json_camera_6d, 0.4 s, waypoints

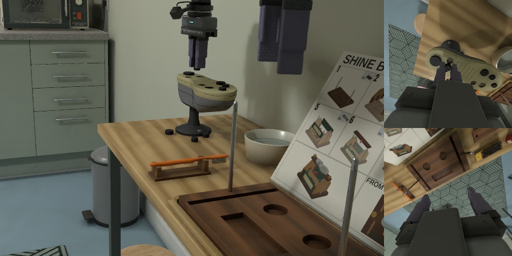R 110 -90 588, -4 96 28, 8 28 -96, 94. L 14 -174 1234, -5 96 28, 60 25 -76, 16. Base. Camera 367, 4 -96 -28
{"right": {"position": [0.110, -0.090, 0.588], "rotation": [0.996, 0.012, 0.091, 0.084, 0.284, -0.955], "gripper": 0.094}, "left": {"position": [0.014, -0.174, 1.234], "rotation": [0.795, -0.137, 0.591, 0.605, 0.253, -0.755], "gripper": 0.016}, "base": [0.000, 0.000, 0.000]}

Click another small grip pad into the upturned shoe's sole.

{"right": {"position": [0.109, -0.089, 0.588], "rotation": [0.996, 0.013, 0.091, 0.084, 0.284, -0.955], "gripper": 0.094}, "left": {"position": [0.022, -0.169, 1.236], "rotation": [0.784, -0.148, 0.603, 0.619, 0.245, -0.746], "gripper": 0.000}, "base": [0.000, 0.000, 0.000]}
